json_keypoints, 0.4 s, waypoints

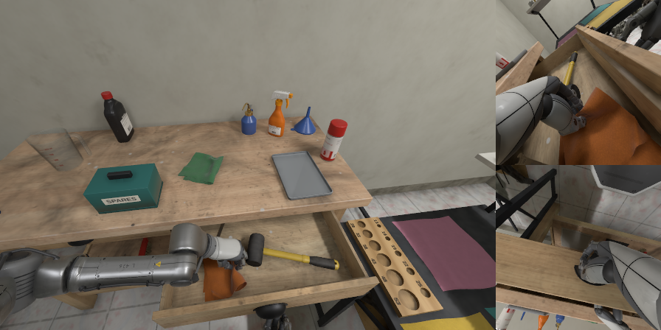R 256 -138 73, 91 -36 20, 27 17 -95, 0, tips 27 90 107, 25 100 115, 5 91 120, -14 85 114. L 413 -1 30, 0 -4 -100, -10 99 -4, 6, tips 17 -40 134, 25 -63 135, 7 -63 134, -11 -44 66. Base. Head -8 42. Camera 139 -11 735, 73 -10 -67, -14 -99 0
{"right": {"points": [146.2, -95.7, 49.2, 253.2, -140.1, 82.1, 258.6, -136.7, 63.2], "thumb": [27.5, 90.1, 107.5], "index": [25.2, 100.4, 115.3], "middle": [5.3, 90.8, 120.0], "ring": [-14.4, 85.2, 114.0]}, "left": {"points": [412.7, 3.8, 150.1, 411.8, 12.2, 29.7, 414.4, -13.8, 30.7], "thumb": [16.9, -40.4, 133.5], "index": [25.2, -62.6, 135.0], "middle": [6.7, -62.8, 134.5], "ring": [-11.1, -44.2, 66.0]}, "base": [0.0, 0.0, 0.000], "head": [-0.138, 0.734]}

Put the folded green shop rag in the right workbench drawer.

{"right": {"points": [139.0, -97.2, 52.6, 247.5, -139.4, 83.1, 252.5, -135.7, 64.1], "thumb": [27.5, 90.5, 106.6], "index": [24.4, 94.5, 115.0], "middle": [6.1, 88.8, 119.0], "ring": [-13.0, 74.1, 109.0]}, "left": {"points": [412.2, 7.9, 163.8, 410.7, 22.9, 43.2, 414.7, -16.2, 44.7], "thumb": [15.1, -32.7, 134.1], "index": [25.5, -68.5, 135.3], "middle": [6.6, -67.8, 135.3], "ring": [-11.0, -43.7, 70.7]}, "base": [0.1, 0.2, 0.000]}
